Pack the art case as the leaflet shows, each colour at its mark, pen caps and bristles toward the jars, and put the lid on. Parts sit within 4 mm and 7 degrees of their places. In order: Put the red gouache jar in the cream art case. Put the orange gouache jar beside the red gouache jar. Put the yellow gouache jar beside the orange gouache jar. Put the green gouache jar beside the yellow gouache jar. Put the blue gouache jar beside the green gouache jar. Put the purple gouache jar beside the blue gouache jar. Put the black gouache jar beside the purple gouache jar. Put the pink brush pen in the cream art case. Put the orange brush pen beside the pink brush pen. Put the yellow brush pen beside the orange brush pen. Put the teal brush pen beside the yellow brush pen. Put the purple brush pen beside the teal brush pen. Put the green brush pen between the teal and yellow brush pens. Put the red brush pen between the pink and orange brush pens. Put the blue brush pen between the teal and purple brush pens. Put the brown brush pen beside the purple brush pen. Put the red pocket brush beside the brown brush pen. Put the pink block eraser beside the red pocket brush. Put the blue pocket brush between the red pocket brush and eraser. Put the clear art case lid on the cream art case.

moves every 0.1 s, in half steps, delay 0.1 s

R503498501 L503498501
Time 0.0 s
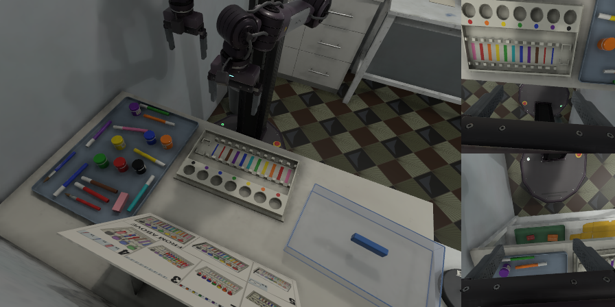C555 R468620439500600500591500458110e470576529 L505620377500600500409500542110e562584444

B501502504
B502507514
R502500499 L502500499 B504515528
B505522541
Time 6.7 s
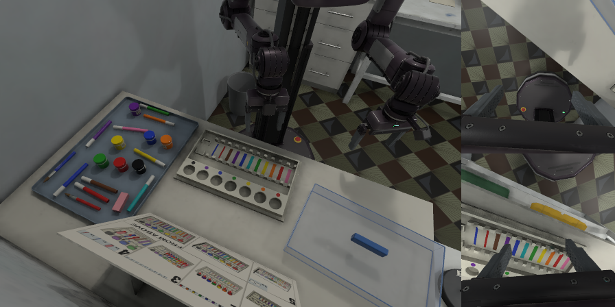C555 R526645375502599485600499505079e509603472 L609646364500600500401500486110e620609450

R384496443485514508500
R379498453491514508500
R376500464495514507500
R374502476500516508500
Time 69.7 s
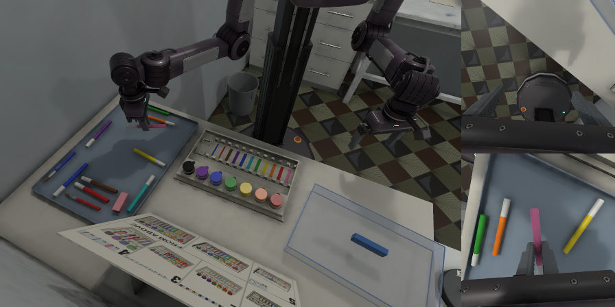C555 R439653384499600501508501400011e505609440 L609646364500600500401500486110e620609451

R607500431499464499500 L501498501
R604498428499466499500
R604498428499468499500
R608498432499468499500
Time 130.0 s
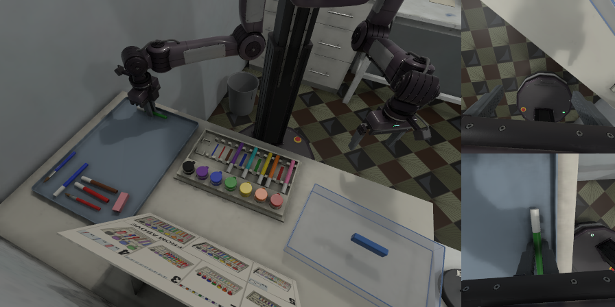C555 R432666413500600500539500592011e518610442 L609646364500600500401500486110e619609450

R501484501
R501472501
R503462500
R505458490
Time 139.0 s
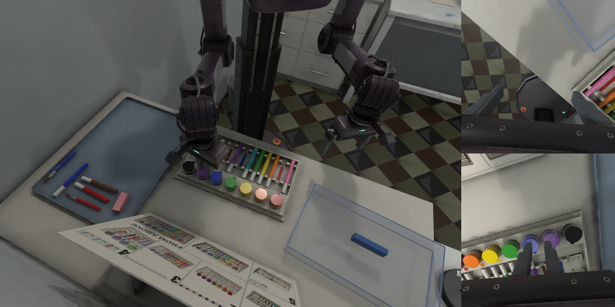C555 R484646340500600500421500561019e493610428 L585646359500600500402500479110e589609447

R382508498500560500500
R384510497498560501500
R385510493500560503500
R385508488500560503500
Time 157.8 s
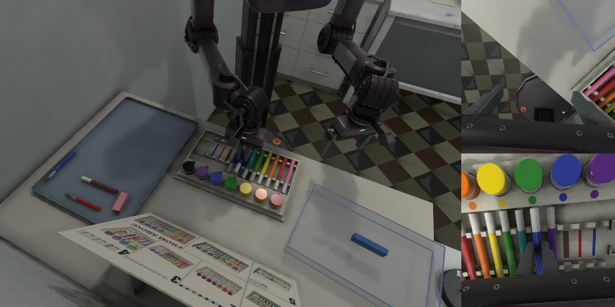C555 R514661361497600492408500540011e480609445 L585646359500600500402500479110e589609447

R502510503508500497500
R500506503509500495500
R501504502508500497500
R500504500506500498500
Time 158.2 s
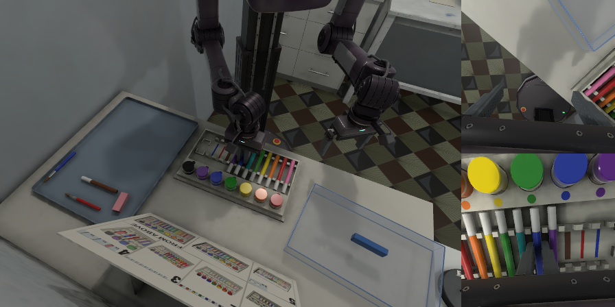C555 R514663361499600498408500540011e485609445 L585646359500600500402500479110e589609447

R500502500504500499514
R500500500502500499504
hold
R500494503
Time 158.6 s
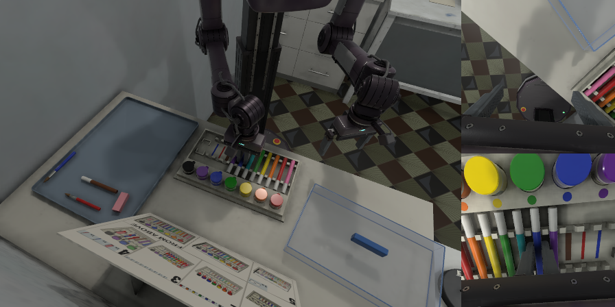C555 R514664361500600500408500540013e489609444 L585646359500600500402500479110e589609447

R501486502
R501476502
R498468501
R491464495500504500500
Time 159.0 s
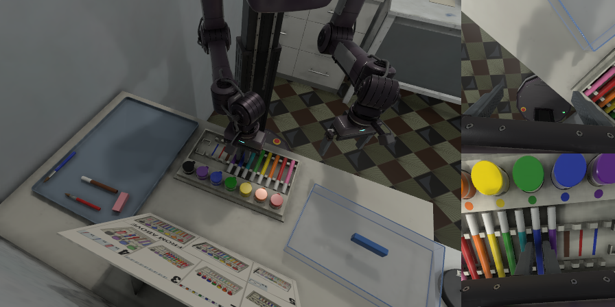C555 R514660361500600500408500539015e491609445 L585646359500600500402500479110e589609447

R479466483500510500500
R463472468500518500500
R443480453501526502509
R422490442500532503500
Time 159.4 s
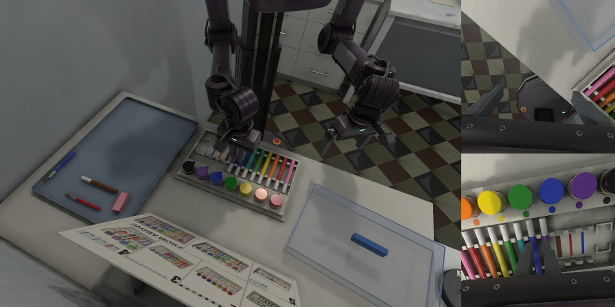C555 R507654355501600500413500549015e497609443 L585646359500600500402500479110e589609447

R405496439498538501500
R394498448500542500500
R391498463500542500500
R384498481498544501500
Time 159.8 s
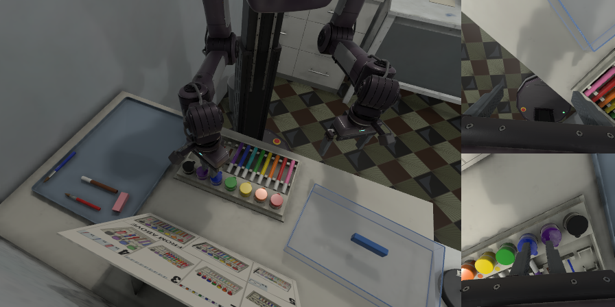C555 R486653343501600501431500572024e497610431 L585646359500600500402500479110e589609447

R381498496498546501500
R383498512498548501500
R382498521500550503500
R382498518500552503500
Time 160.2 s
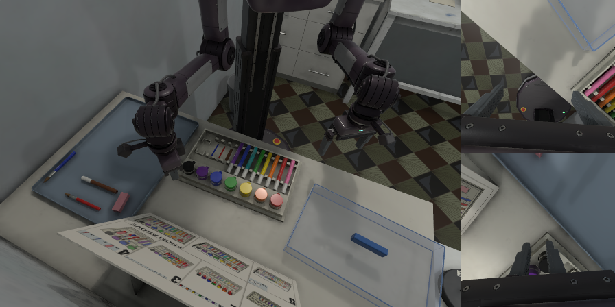C555 R460653343501600500461500592024e493610425 L585646359500600500402500479110e589609447

R382498511498552501500
R382498498498552501500
R383498487501552502500
R384498481501550502500
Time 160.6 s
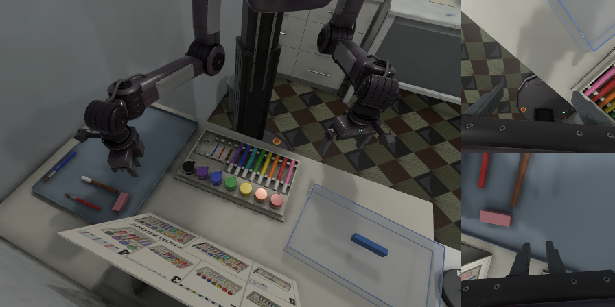C555 R433653344501600500500500600024e485609419 L585646359500600500402500479110e589609447

R391500480500546503500
R411502483500538503500
R433504489498528501500
R459506493498518501500
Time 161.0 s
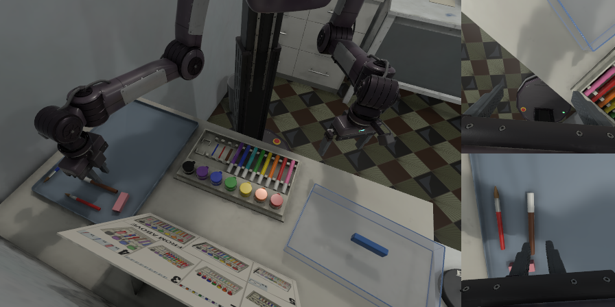C555 R411654339501600500532499595024e470605409 L584646359500600500402500479110e589609447

R482506499500508503500
R496502501
R500500500500500500500
R501498502
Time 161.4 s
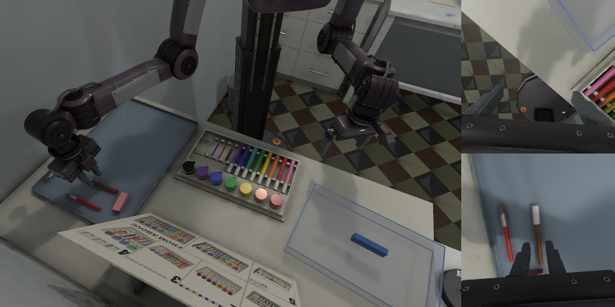C555 R407655338500600500538500593024e466603407 L585646359500600500402500479110e589609447

hold
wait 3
R504496502
hold
hold
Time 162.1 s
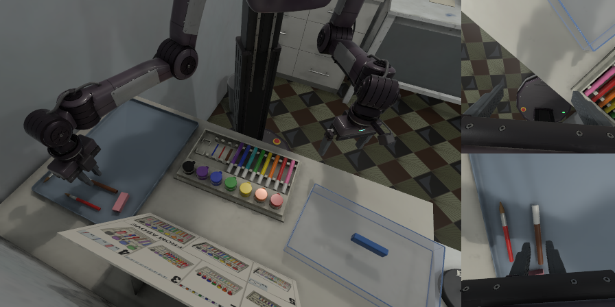C555 R407655338500600500538500593024e466603407 L585646359500600500402500479110e589609447

hold
R500502503
R500510503
R500520503
R500528503
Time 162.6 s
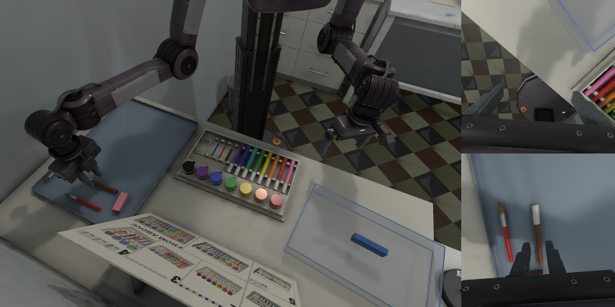C555 R407657338500600500538500593024e466603407 L585646359500600500402500479110e589609447

R500530503
R501530504
R502522503
R501512502498500501476
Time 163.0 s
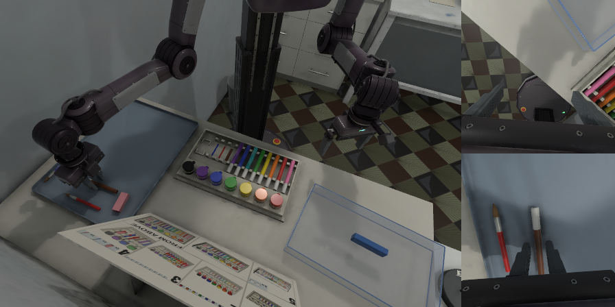C555 R407664339500600500538499593024e465603407 L585646359500600500402500479110e589609447

R501504502
R502500503
hold
hold
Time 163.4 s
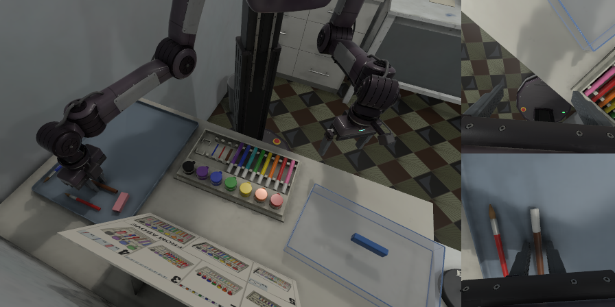C555 R407666339500600500538500593023e465603408 L585646359500600500402500479110e589609447

hold
hold
R501492502
R501484502
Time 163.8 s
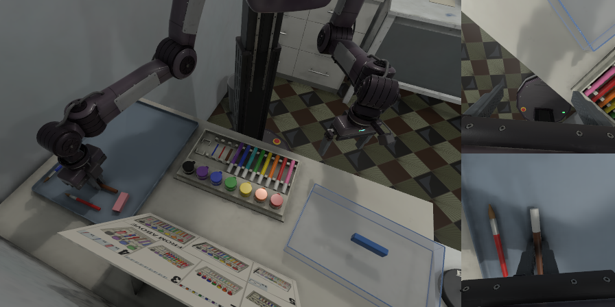C555 R407666339500600500538500593011e465603408 L585646359500600500402500479110e589609447

R501472502
R504462502
R512456506497500502500
R525454509494500505500
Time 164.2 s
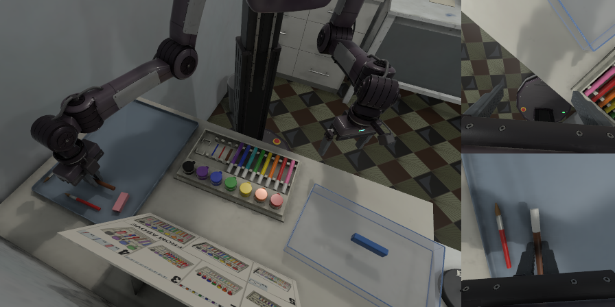C555 R407659339500600499538501593011e466603408 L585646359500600500402500479110e589609447

R548460513489500509500
R569468517481500512500
R591478523480494513500
R608484525480486513500
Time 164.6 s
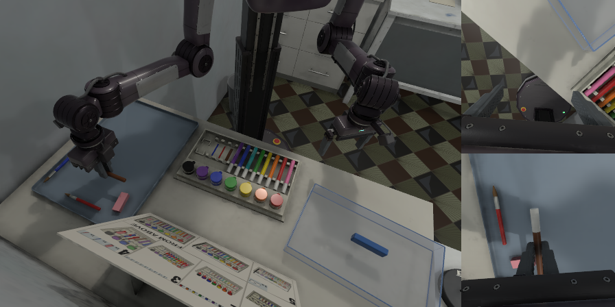C555 R419651341492599488537514592011e477608416 L585646359500600500402500479110e589609447

R614490520484470512500
R614494510492456509500
R616498499499440508500
R618500492502428509500
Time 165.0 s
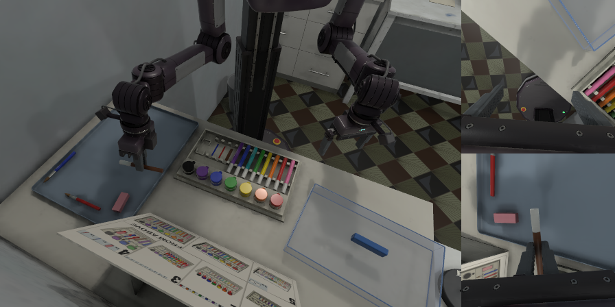C555 R444649345488596477510525596011e490610435 L585646360500600500402500479110e589609447

R619500497505424509500
R620502508505426509500
R619504527508428507500e503494536
R616506545514432505500e509492534
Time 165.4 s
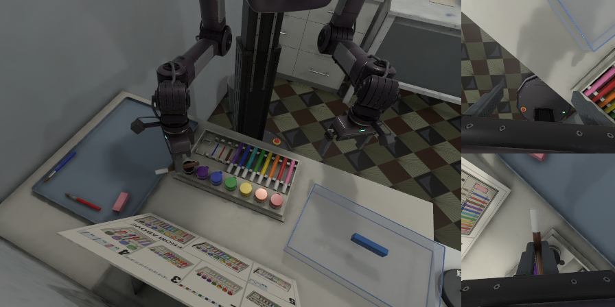C555 R470650345494597475455520587011e491609443 L585646359500600500402500479110e589609447

R611508558521436504500
R603510567524438504500
R586510565524446504500
R568508559522454503500e510496513
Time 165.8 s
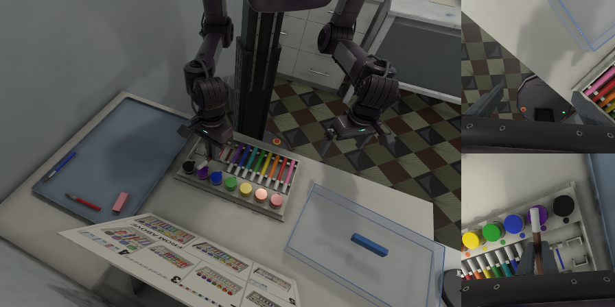C555 R493651357500599489419507558011e493607450 L585646359500600500402500479110e589609447

R547508544518468501500e500498510
R529506531510480500500e495498506
R512502516506490501500e497500502
hold
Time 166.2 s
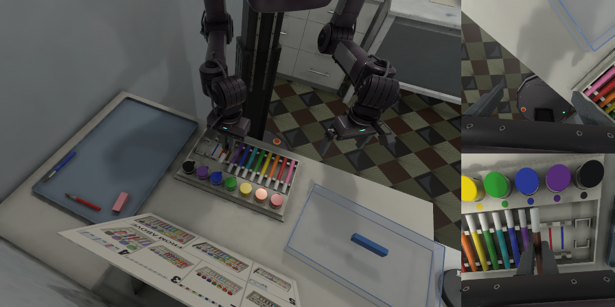C555 R502653365500600499408500540011e493606453 L585646359500600500402500479110e589609447

hold
R500500503
hold
R500502503496500501500
R500506500491500502500
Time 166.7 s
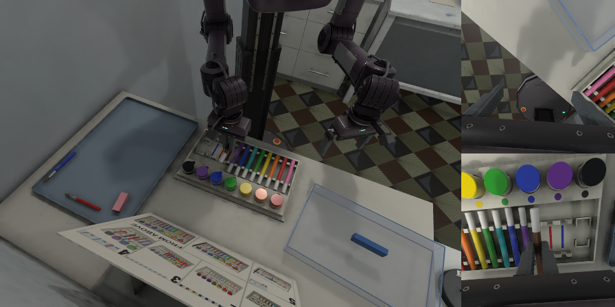C555 R502653366500600500408500540011e493607453 L585646359500600500402500479110e589609447

R499514498490500503500
R500522500491500505500
R500524503492500503500
R500524503494500502500
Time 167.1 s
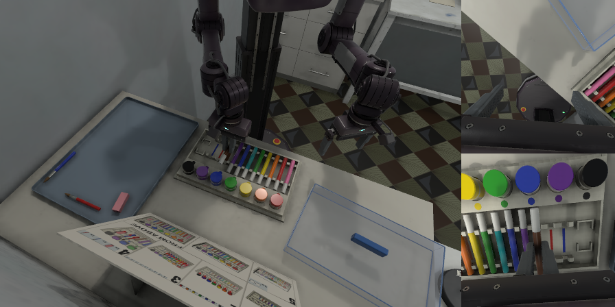C555 R502656365497600494408500540011e484606455 L585646359500600500402500479110e589609447

R501522504
R502516506502500499500
R502512503505500496500
R502510503508500497500
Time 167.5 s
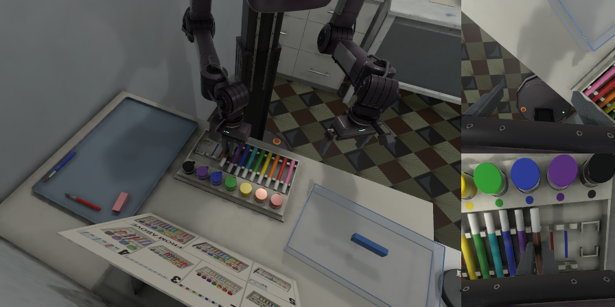C555 R502661366497600492408500540011e478606455 L585646359500600500402500479110e589609447

R501508502509500498500
R500506500508500497500
R500504500505500496500
R501502502503502498515
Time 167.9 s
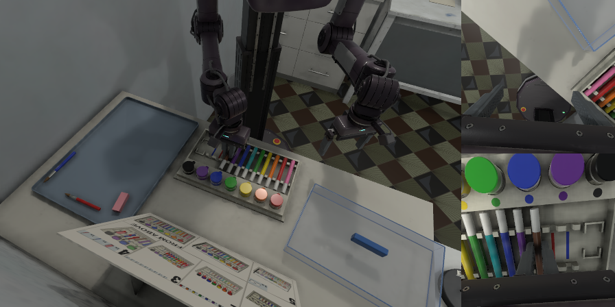C555 R502663366499600499408500539011e486607454 L585646359500600500402500479110e589609447

R501500502502502499504
R501498502500500500500
R500494500
R502486499
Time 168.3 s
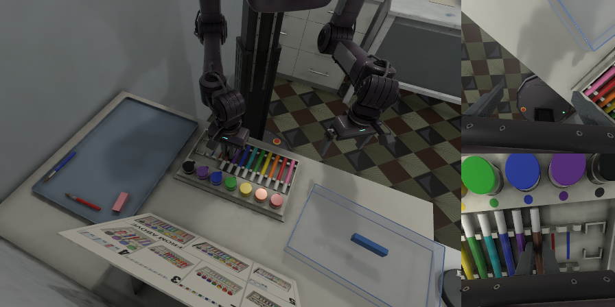C555 R502663366500600500408500540019e488607453 L585646359500600500402500479110e589609447

R503476500
R500470500
R491466495500504500500
R479464483500510500500
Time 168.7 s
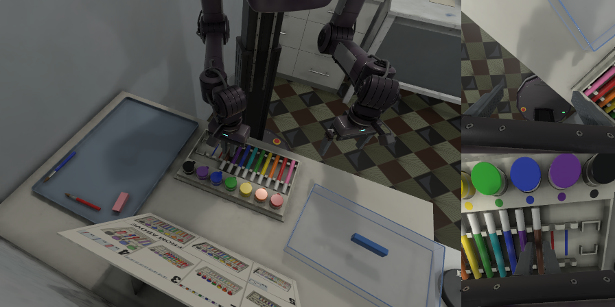C555 R502659365500600500408500540015e491607453 L585646359500600500402500479110e589609447

R461472467500518500500
R442482451500524500506
R423490440500532500500
R410496436498536501500
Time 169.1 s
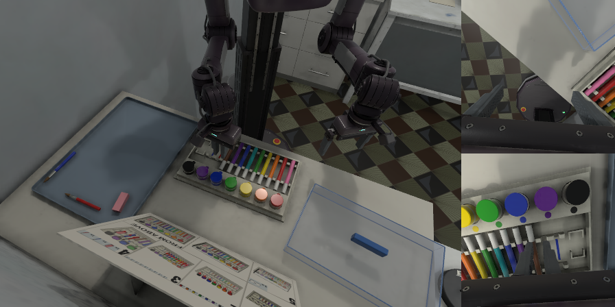C555 R494653358501600500414500551015e496608446 L585646359500600500402500479110e589609447

R398498443500540503500
R389498455500544503500
R386498474498548501500
R383498489498552501500
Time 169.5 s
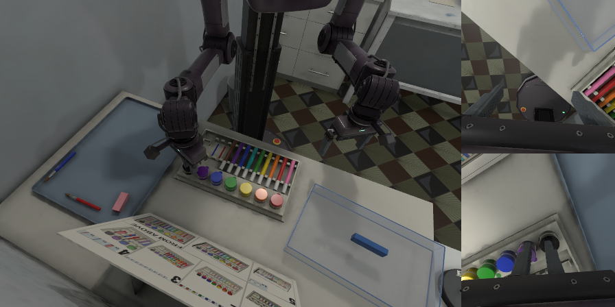C555 R472653345500600500434500575021e494610431 L585646359500600500402500479110e589609447

R383498492498552501500
R383498489500552503500
R384498478501552502500
R383498467500552500500
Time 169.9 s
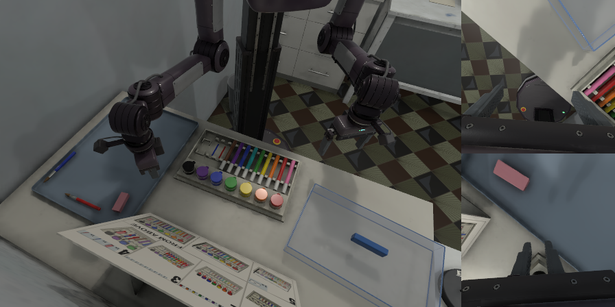C555 R446653343500600500468500595021e487610422 L585646359500600500402500479110e589609447

R385498460498550501500
R388496460500550503500
R390496459500548503500
R395500462500544503500
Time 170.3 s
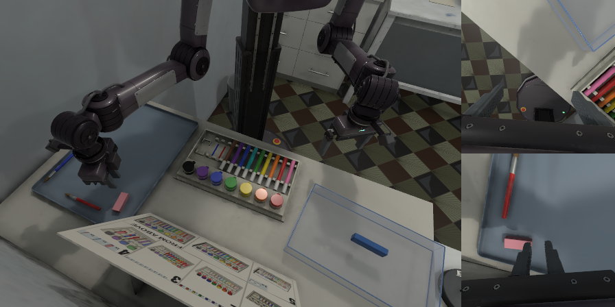C555 R421653334501600500507500600021e472605408 L585646359500600500402500479110e589609447

R413504469500538503500
R434504477500528503500
R460504488500518503500
R481504495
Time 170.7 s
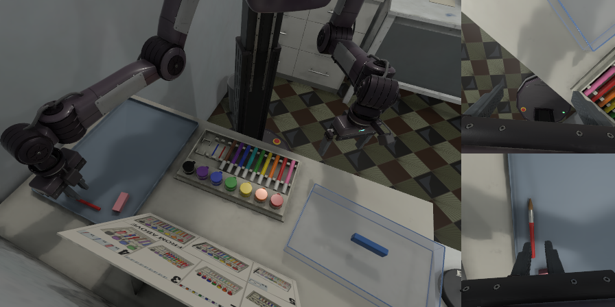C555 R401654326501600500535499594021e458595397 L584646359500600500402500479110e589609447

R494502499498502501500
hold
hold
R502504503
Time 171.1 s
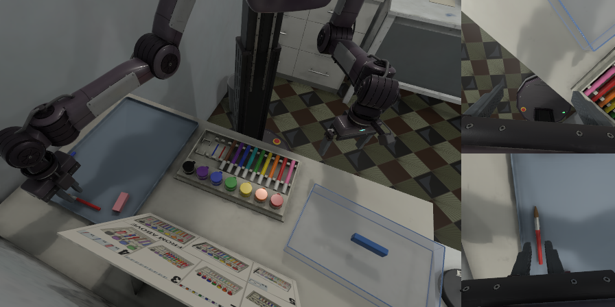C555 R398655325500600500538500592021e456593395 L585646359500600500402500479110e589609447

R502512503
R502520503
R501526502
R501530502
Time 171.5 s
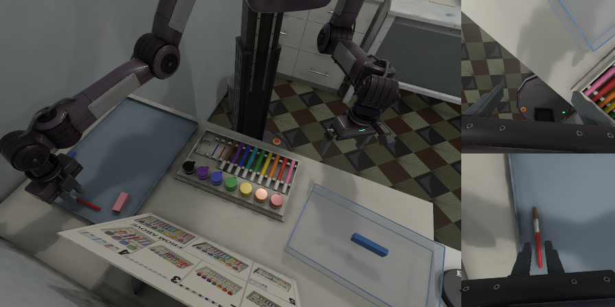C555 R398659326500600500538500592021e456593395 L585646359500600500402500479110e589609447

R502530503
R502522503
R502514503498502501479
hold
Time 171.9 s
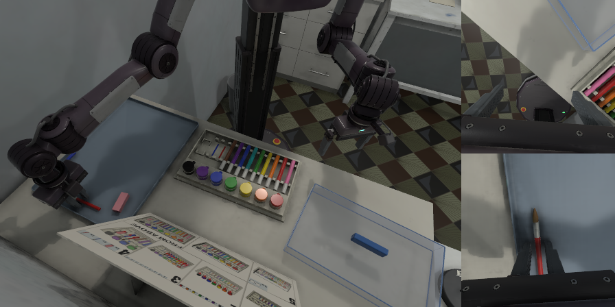C555 R398665325500600500539500592021e455593394 L585646359500600500402500479110e589609447

R502500503500500500500
hold
hold
hold
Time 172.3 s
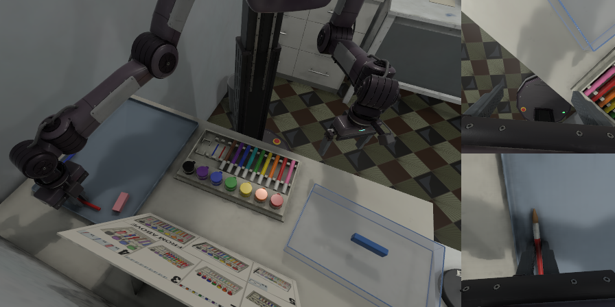C555 R398666325500600500539500592009e455592394 L585646359500600500402500479110e589609447

hold
R502490503
R502482503
R502470503
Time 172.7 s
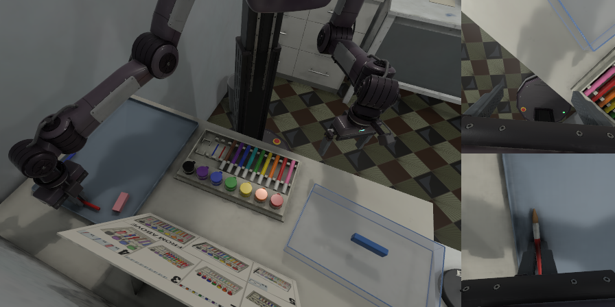C555 R398665325500600500539500592008e456593394 L585646359500600500402500479110e589609447

R504460505
R515456509
R531456514
R555466526
